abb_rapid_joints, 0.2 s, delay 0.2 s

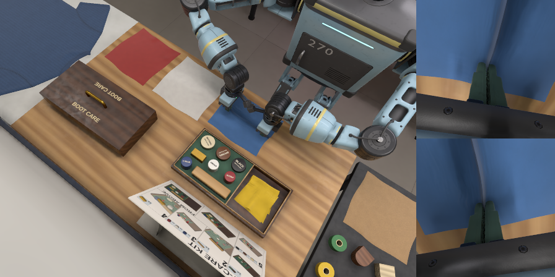R joints 95 56 -106 123 -113 72 -15, 359 -244 13, 0 0 -100, 100 -5 0, 2. L joints 90 3 -98 92 70 -83 -1, 375 -61 13, 0 1 -100, -100 6 0, 2. Torso joints 466. Base. Camera 926 -31 969, -37 -19 -91, -56 82 6
T_ROB_R: MoveAbsJ [95.3,55.9,-106.4,123.5,-112.6,71.6,-14.5], vmax, fine, tool0;
T_ROB_R: g_MoveTo 2.1;
T_ROB_L: MoveAbsJ [89.7,3.1,-97.8,92.3,70.2,-83.0,-1.4], vmax, fine, tool0;
T_ROB_L: g_MoveTo 1.8;
Set_torso [466.0];
Set_base [0.0,0.0,0.0];

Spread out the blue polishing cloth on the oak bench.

T_ROB_R: MoveAbsJ [98.2,57.1,-104.2,125.8,-108.8,74.8,-15.0], vmax, fine, tool0;
T_ROB_R: g_MoveTo 5.0;
T_ROB_L: MoveAbsJ [92.1,3.6,-95.3,94.5,72.7,-85.9,-0.8], vmax, fine, tool0;
T_ROB_L: g_MoveTo 0.0;
